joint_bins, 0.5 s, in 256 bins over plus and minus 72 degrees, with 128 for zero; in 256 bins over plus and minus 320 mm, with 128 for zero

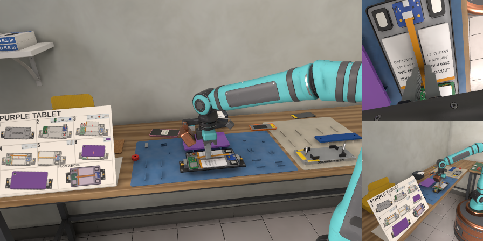R joints -38 -8 119 -1 69 -47, 446 303 52, 0 -1 -100, -100 8 0, 9. Base. Camera -385 520 614, 89 -13 -43, -16 -99 -5

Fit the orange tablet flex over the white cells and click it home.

128 129 129 128 127 128 16 128 128 128
